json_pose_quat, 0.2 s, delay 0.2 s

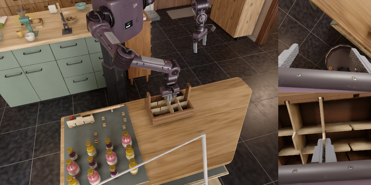R 500 -93 98, 0 0 -100, -57 -82 0, 3. L 474 314 282, 17 -1 -99, -3 -100 0, 110. Base. Camera 947 -859 1070, -48 52 -71, 77 64 -5
{"right": {"position": [0.500, -0.093, 0.098], "rotation": [0.001, -0.954, 0.301, -0.001], "gripper": 0.003}, "left": {"position": [0.474, 0.314, 0.282], "rotation": [0.001, 0.996, -0.017, 0.085], "gripper": 0.110}, "base": [0.000, 0.000, 0.000]}

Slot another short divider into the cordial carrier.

{"right": {"position": [0.501, -0.092, 0.078], "rotation": [0.001, -0.954, 0.301, -0.002], "gripper": 0.000}}
